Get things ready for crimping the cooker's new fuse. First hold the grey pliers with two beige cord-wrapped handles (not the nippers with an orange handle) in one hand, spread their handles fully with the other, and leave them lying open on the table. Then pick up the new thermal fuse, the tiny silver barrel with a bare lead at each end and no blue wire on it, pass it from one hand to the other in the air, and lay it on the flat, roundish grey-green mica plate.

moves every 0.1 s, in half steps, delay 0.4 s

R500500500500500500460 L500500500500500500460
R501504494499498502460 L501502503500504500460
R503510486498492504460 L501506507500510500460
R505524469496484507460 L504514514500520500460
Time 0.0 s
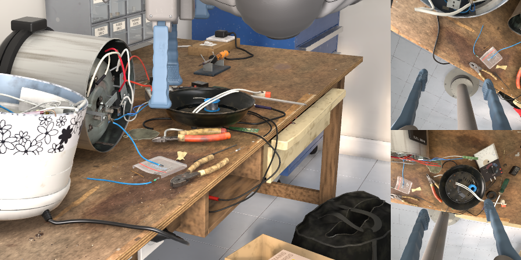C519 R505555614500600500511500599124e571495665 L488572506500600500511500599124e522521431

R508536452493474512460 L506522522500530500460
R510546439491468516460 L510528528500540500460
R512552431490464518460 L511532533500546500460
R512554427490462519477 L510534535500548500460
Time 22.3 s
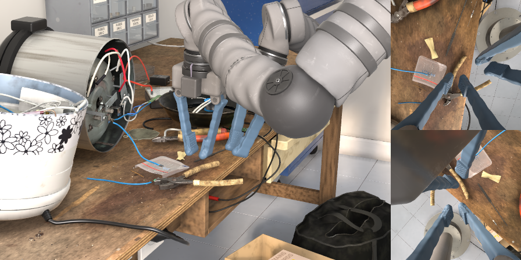C519 R520611547474596490458498591013e583570620 L502609538497600506589506455013e534561458

R508508557511488479500 L586494451508462502500
R505504532 L569496460506470501500
L552498471504478500500e535500460
L528500486
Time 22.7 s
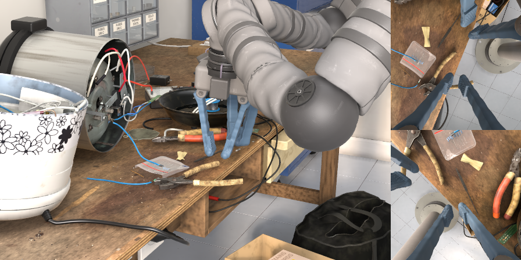C519 R522613565495600497448500585013e579564628 L514608531493599511597509479013e541562446

L513500493
hold
hold
hold
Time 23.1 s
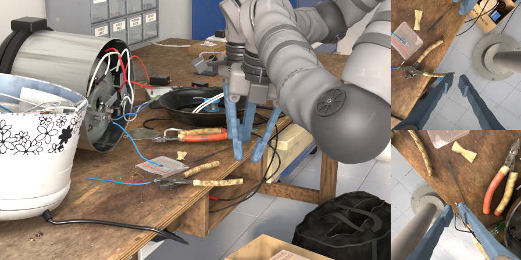C519 R523613569500600500445500584013e578562630 L524607526490599513599510495013e547562437

R499510502 L500500500502494501500
R499520502 L500500500503488499500
R499530502 L498500499506476501500
R498532499 L497500501506468501500
R499528502500498500500 L497500501508462502500
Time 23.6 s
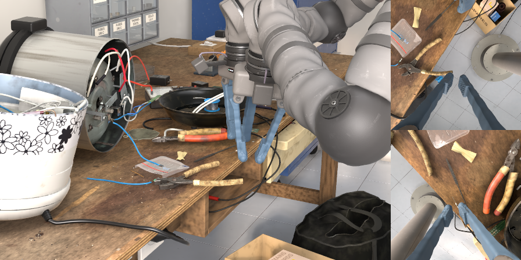C519 R522614569500600500445500584013e578562630 L525607525491599513599510496013e548562437

R500518500500500500500 L499500502510458503500
R499510502500508500500 L497500501510456503500e527514496
R500504500500518500500 L500500500510454503500e529516497
R500504500500530500500e506508494 L497500501510456503500e527518501
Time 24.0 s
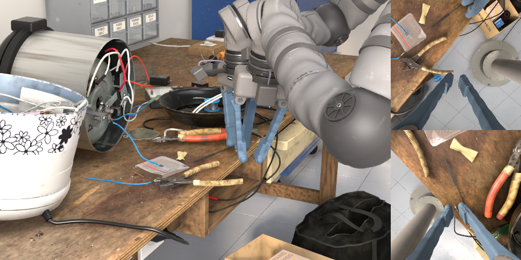C519 R522619569500600500445500584013e579564629 L524607525488598515599510513013e549563436

R500504500500540500500e507508492 L498500499510456503500
R498504499500546500500 L497498501510456503500
R500504500500550500500 L500500500510454503500
R502504501500550500500 L499500502510454503500
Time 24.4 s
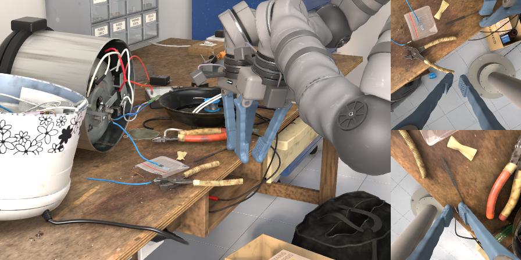C519 R522620569500600500452500588013e580565628 L524607525482597517592510539013e554565436

R503504499500550500500 L500500500510456503500
R504504497500550500500 L498498499510456503500
R505504496500552500500 L498500499510456503500
R505504496500552500500 L497500501510456503500
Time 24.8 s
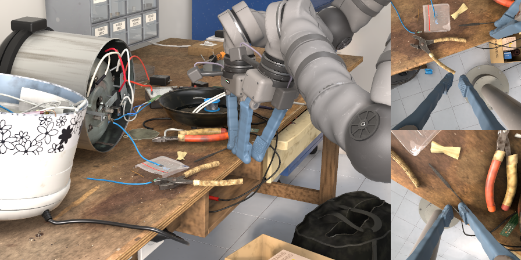C519 R522620569500600500478500597013e580566628 L524607525476596517578509562013e558568436

R503504495500550500500e506508489 L498500499510456503500
R503504495500550500500e506510489 L498500499510456503500
R501504494500550500500 L498500499510460503500
R501504494500550500500 L498500499508468502500
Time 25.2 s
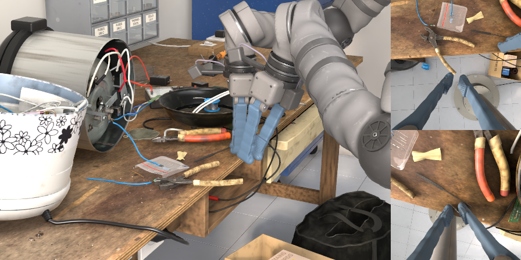C519 R523620569500600500507500600013e581566627 L524607525470594515559505581013e563571438

R501504494500550500500 L500500500506476501500
R502504492500550500500 L500500500
R501504494500550500500
R501504494500550500500
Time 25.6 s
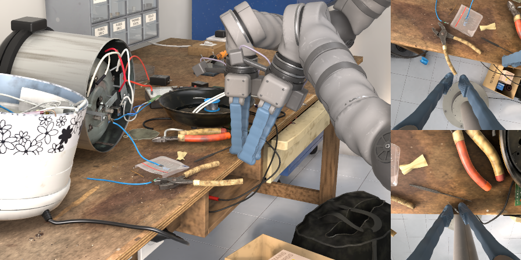C519 R523620568500600500536500593013e581567626 L523607525465593513537501593013e568575442

R499504493500550500500
R499504493500544500500e505508487
R498504495500534500500
R499504497500520500500
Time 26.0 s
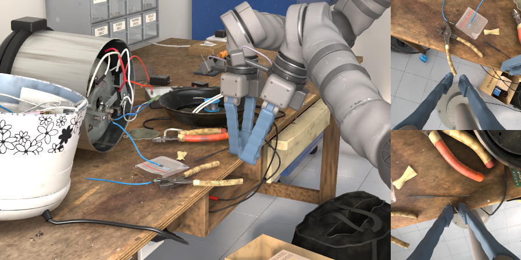C519 R523620567500600500561500579012e582567625 L523607525465593512532500595013e569576443

hold
hold
hold
hold
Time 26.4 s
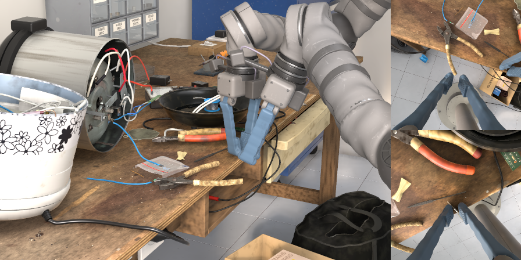C519 R523620566500600500576500565013e582568624 L523607525465593512532500595013e569576443

R500498500
R502490501500498500500
R502480508499492502500
R503472515499484506500
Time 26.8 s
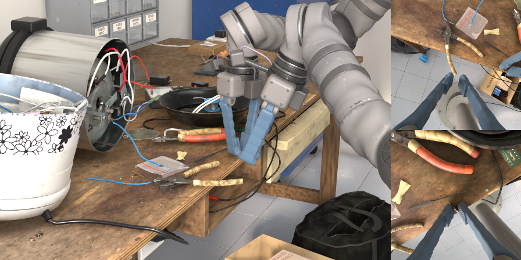C519 R523620566500600500577500564013e582568623 L523607525465593512532500595013e569576443

R505470528499474511500 L502500505
R508470536497466514500 L501502514
R510472544497460514500 L506508540
R508472548496456516500 L511514567
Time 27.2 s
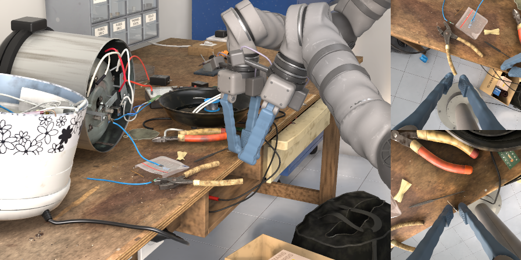C519 R523617567499600500575501567013e582568626 L523607525465593512532500595013e569576443

R508472548498456517500 L518520601
R511474547498456517500e551498553 L521522621
R511474547498456517500e552496551 L523526626
R511474547496456516500 L519528620
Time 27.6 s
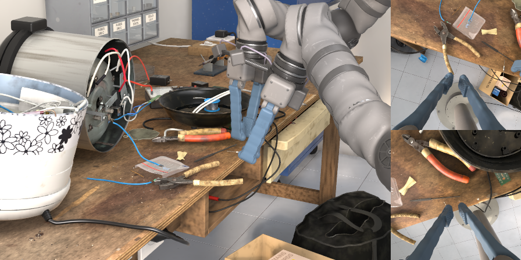C519 R525612574490599497558508581013e587567634 L524608531465593512532500595013e570578448

R509474546496456516500 L518532601e491508584
R509474546496456516500 L514532580e488502560
R510474544498456517500 L510528553e489500537
R509474541498458517500 L506522535e493498521
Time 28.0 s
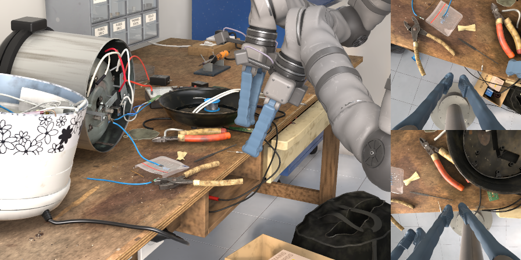C519 R527607582482598491533515593013e596566644 L528613551465593512532500595013e571584469

R507480533498466512500 L504512518e494498511
R506486523498476508500
R502494513500488504500 L501502503500500500500
L500500500
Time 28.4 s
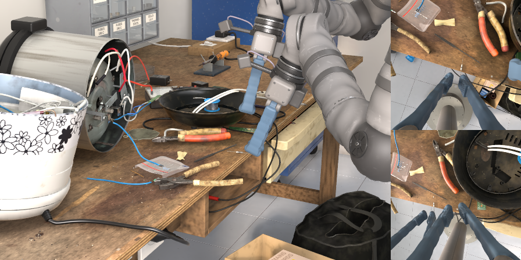C519 R528603589475595484507518598013e605563653 L530618563465593512532500595013e569584478

R502500501
hold
hold
R500500500 L499506502500502500500
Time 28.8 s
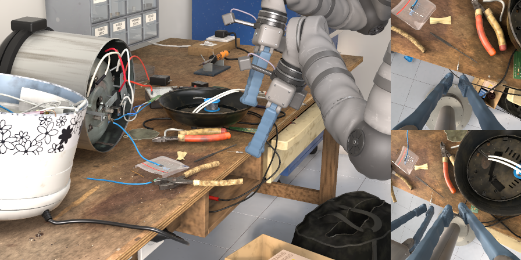C519 R529601592473594480495519598013e609562656 L530618564465593512532500595013e569584478

L497510501500504500500
L496516503
L495518502500504500500
L496516503
L498512499
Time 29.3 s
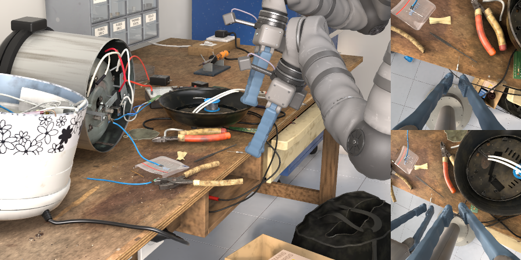C519 R529601592473594481495519598013e609562656 L530619564465593512533500594013e568584478

L500508500
hold
hold
hold
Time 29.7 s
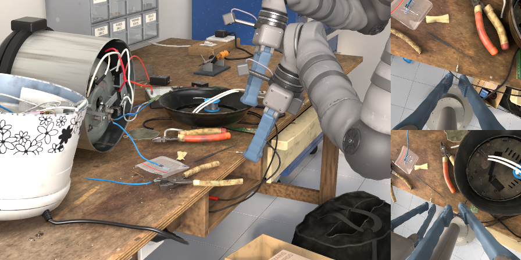C519 R529601592473594481496519598013e609562656 L529622564465593513534500594013e567584477

L500500500500500500487
hold
hold
hold
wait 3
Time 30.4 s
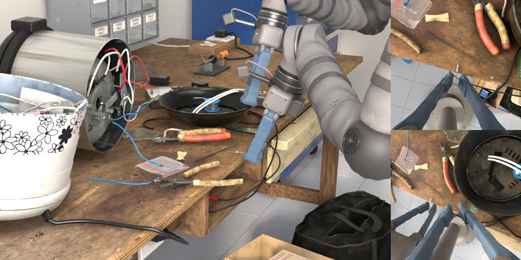C519 R529601592473594481496519598013e609562656 L529622564465593513534500594013e567584477

hold
R498500499499494502500 L498496499500502500500
R497500496498488504500 L495492497502504501500
R497500494498476508500 L489484494502512501500
R495500488498468512500 L484478491504520502500
R494500485498460517500 L481472492504530502500
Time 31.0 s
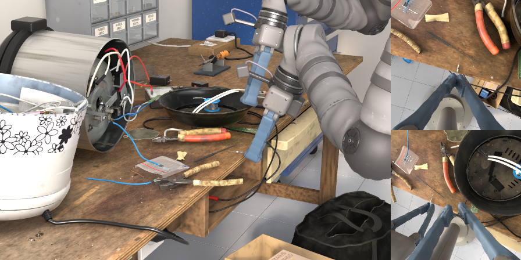C519 R529601592473594481495519598013e609562656 L529622564465593513534500594000e567584477

R492500485497456519500 L481470490505538503500e445472443
R492500485495456518500 L481470490508542502500
R492500485496454516500 L481470490508546502500
R492500485496456516500e512504499 L482472490508546502500
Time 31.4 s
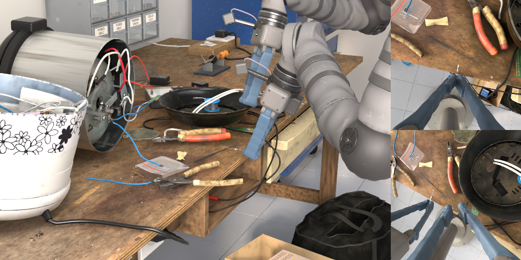C519 R528601591472593476481519596013e611562657 L527619563465592517542499591000e563582472

R491500486497454519500 L484474491507548504500
R494500485497454519500 L484478491507548504500
R494500485497454519500 L486480492507548504500
R493500480497454519500 L488482493508546502500
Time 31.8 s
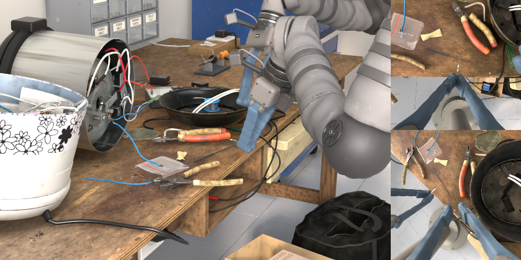C519 R527601588470589466454518587013e613562657 L524614561469591528563497578000e553576461

R488500475495456518500 L489484494508546502500
R484500466495454518500 L489488494508546502500
R482500463498454517500e471512478 L488490496508548502500
R480500457498456517500 L490492497508548502500
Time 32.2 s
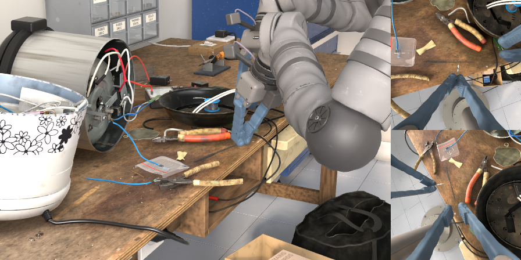C519 R526601586472585456431514571013e614562657 L522610560477589540582496557000e546569452

R480500457498458517500 L489494499507548504500
R482502465498466512500 L489496499507546504500
R488502475497476510500 L489498499507546504500
R494500485 L489498499508546502500
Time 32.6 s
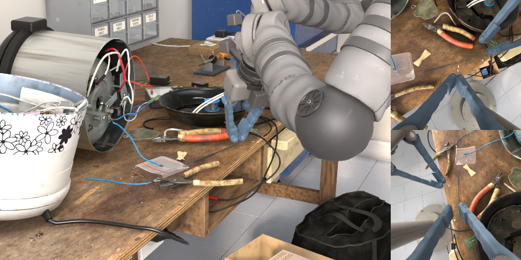C519 R523601580476581447413507549013e610564654 L520608559488587548595495532000e541562445

L488500501507548504500
R499500497500498500500 L489500503507546504500
L492500502507542504500
L495500502506534501500
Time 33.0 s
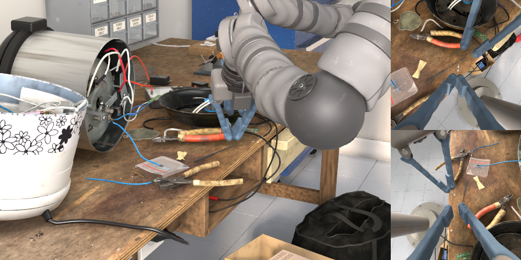C519 R521601575481579442405501531013e606565651 L518608559500584553600497505000e538558443

L495500502505524503500
L497500501504514502500
hold
L500500500500502500500
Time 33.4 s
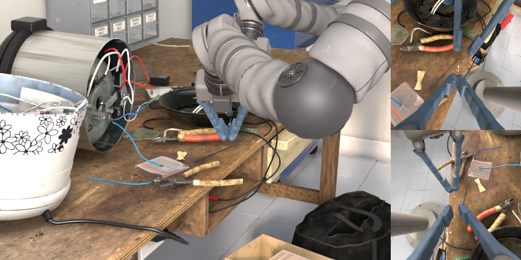C519 R520601574482579441405500530013e605565651 L516608559513582555598499478000e534555444

L500500500
hold
hold
R498502492
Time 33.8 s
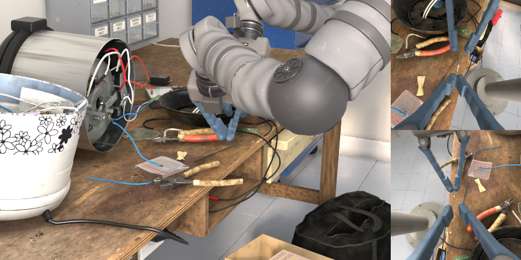C519 R520601574482579441405500530013e605565651 L516608559517581556595500470000e534555445

R495504484
R492506473
R491508470
R492508473
R494506478
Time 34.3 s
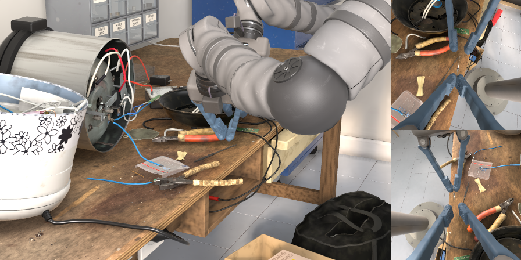C519 R520601574482579441405500530013e604565650 L516608559517581555595500470000e533555445

hold
hold
R498500499
R498500499500500500487
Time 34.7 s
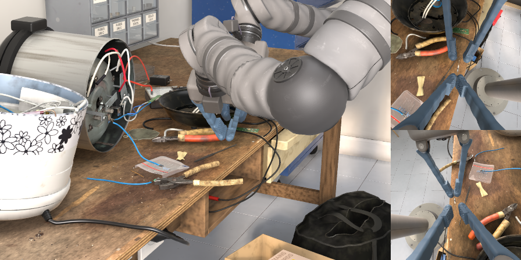C519 R519603569482579441405500530013e602567647 L516608559517581555595500470000e533555445

hold
R500500500
hold
hold
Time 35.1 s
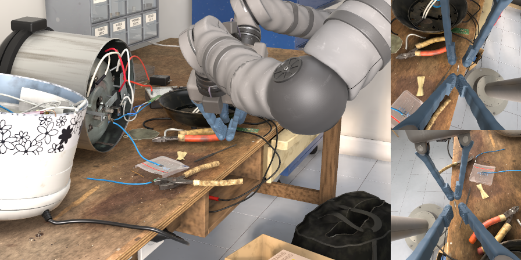C519 R518603568482579441405500530013e602567646 L516608559517581555595500470000e533555445

hold
hold
hold
L500500500500500500510
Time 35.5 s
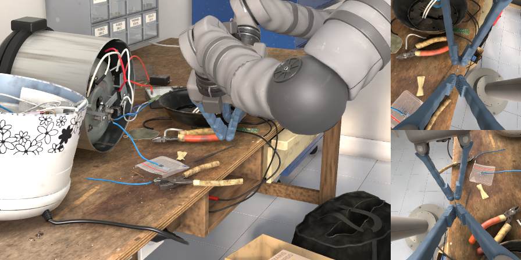C519 R518603568482579441405500530000e602567646 L516608559517581555595500470000e533555445

L500500500500500500508
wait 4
L498502495
L496504486
R497500501500504500500 L493502467
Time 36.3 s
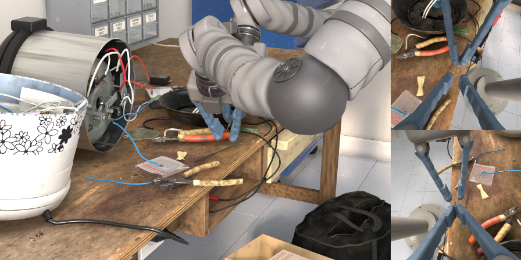C519 R518603568482579441405500530000e602567646 L516608559517581555595500470014e533555445

R494500503500508500500 L491498445
R487502507500518500500 L492488418
R478504511500530500500e519514490 L496476398
R472506514500540500500e524520486 L499466384
R468506517502544501500e524522481 L502458378
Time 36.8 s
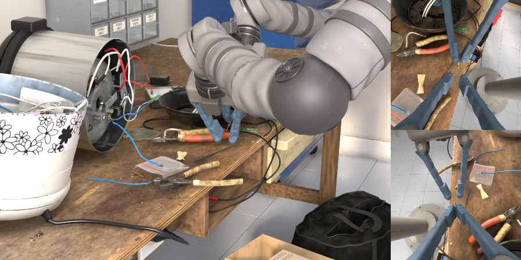C519 R518603568481579441405500531000e602567646 L515608556517581555595500470014e535553441

R464506519502548501500 L504458379
R464506519501548503500 L502456383
R464508519499550502500 L502462399
R465508522499548502500 L501470423
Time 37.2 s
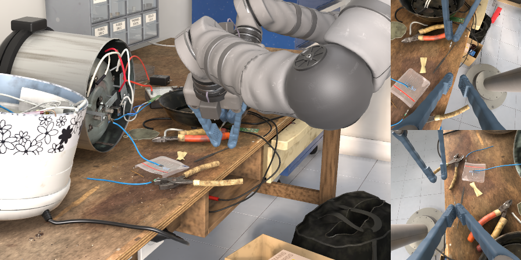C519 R514604570472579446412501547000e605569644 L514604539517581555595500470014e540544425

R465506522500548500500 L502484451
R465506522502548501500
R466506520502550501500
R466508520502550501500
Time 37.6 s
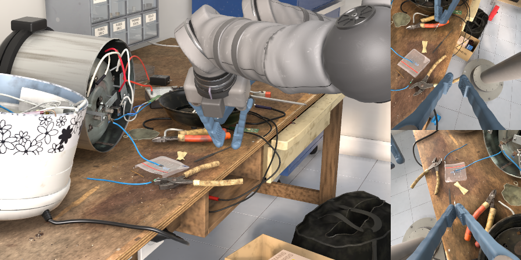C519 R508605573457579456429500570000e608573640 L515597519517581555595501470014e546531411

R465506522500550500500 L500500500
R465506522500548500500
R465506522500548500500
R463506523502548501500
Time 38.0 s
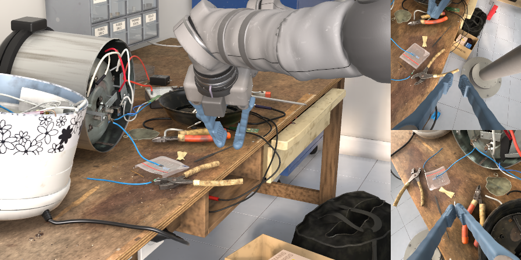C519 R503606577446579470451500587000e609577633 L515595515517581555595500470014e547529409

R459506526502550501500
R454504530502550501500
R452506533502550501500
R450504534502548501500
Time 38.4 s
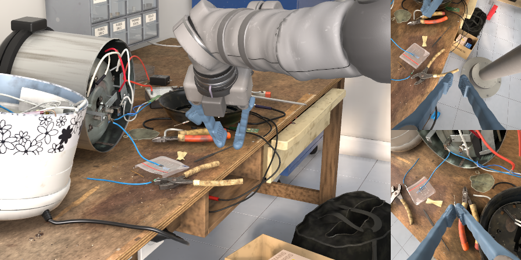C519 R496607581440579486478501598000e607580623 L515595515517581555595500470014e547529409

R450506534500548500500
R449508531500548500500
R452516531500544500500
R453524527502538501500
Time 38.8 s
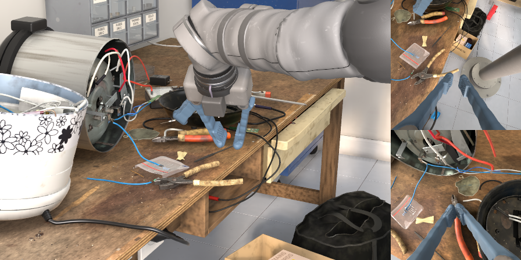C519 R489608586439579504507500600000e602582611 L515595515517581555595500470014e547529409

R461528522502530501500
R470526518502522501500
R483518511500514500500
R492510507
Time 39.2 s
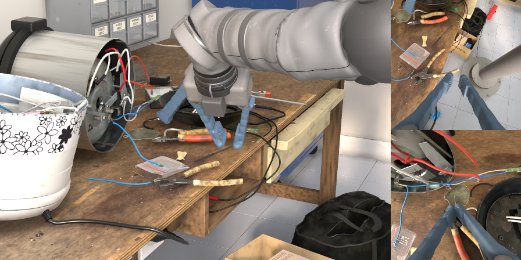C519 R480610591442579521534500594000e594580602 L515595515517581555595500470014e547529409

hold
hold
hold
R498502499
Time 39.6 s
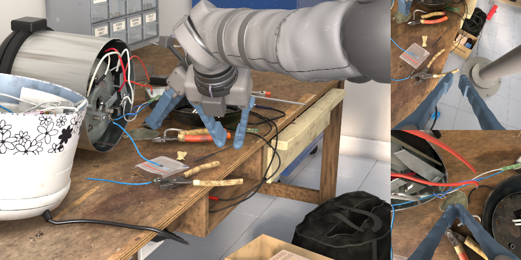C519 R475614594446579529546500589000e589578599 L515595515517581555595500470014e547529409

R497506501
R495512502
R492514502
R492514502
R495510502500500500510
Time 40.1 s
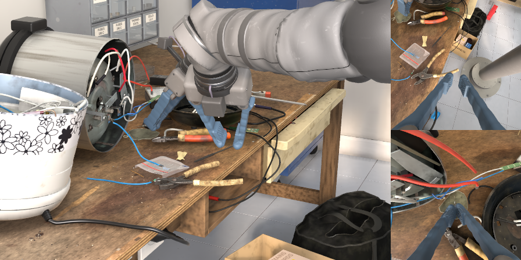C519 R475615594446579529546500589000e589578599 L515595515517581555595500470014e547529409

R497506501500500500507
hold
hold
hold
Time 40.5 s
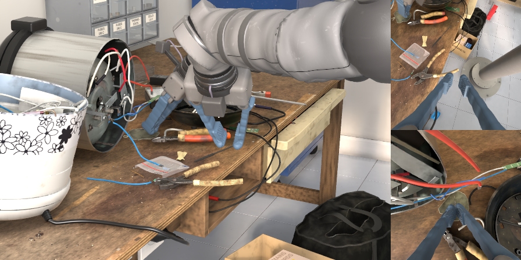C519 R473617595446579529546500589000e588577599 L515595515517581555595500470014e547529409

hold
hold
hold
R505496498
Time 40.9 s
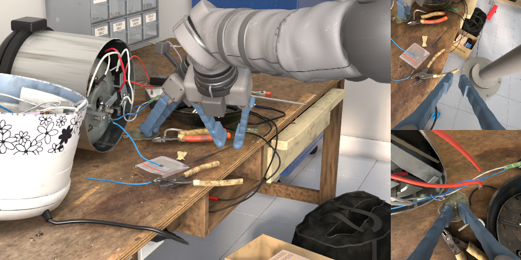C519 R473617595446579529546500589013e588577599 L515595515517581555595500470014e547529409

R509488496
R522474489
R536460481e524512486
R555446470e536518476
R567436464500500500540
R576430460500500500540
R582430458500500500540e548518458
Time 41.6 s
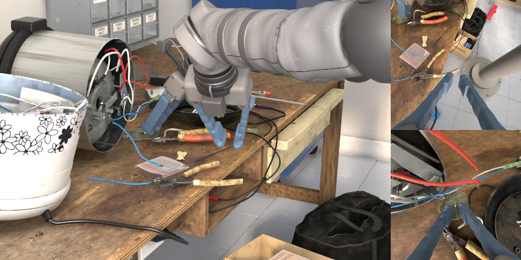C519 R476615594446579529546500589013e591578598 L515595515518581555595500470014e547529409

R584434459501502498540e542514468
R581440460503502499540e534510480
R565452467501502498536e524506490
R547466476
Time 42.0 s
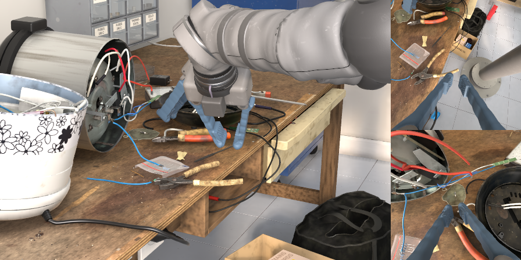C519 R487604588445579528546501589013e599582591 L515595515518581555595500470014e547529409

R525480487
hold
hold
hold
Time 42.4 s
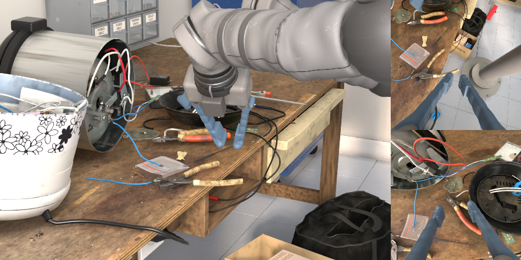C519 R500594581445579528546500589053e604584589 L515595515518581555595500470014e547529409

hold
hold
hold
hold
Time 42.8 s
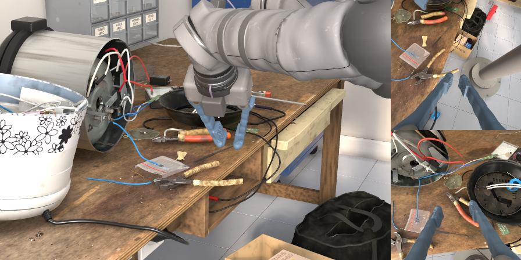C519 R502592580446579529547500588060e604584588 L515595515517581555595500470014e547529409

hold
hold
hold
hold
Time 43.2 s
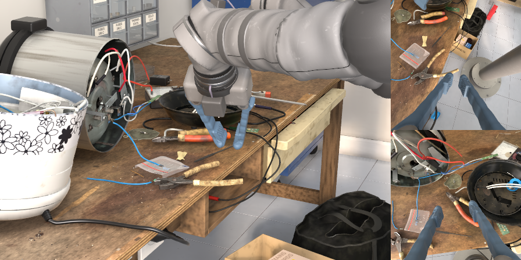C519 R502592580446579529547500588060e604584587 L515595515517581555595500470014e547529409

hold
hold
hold
hold
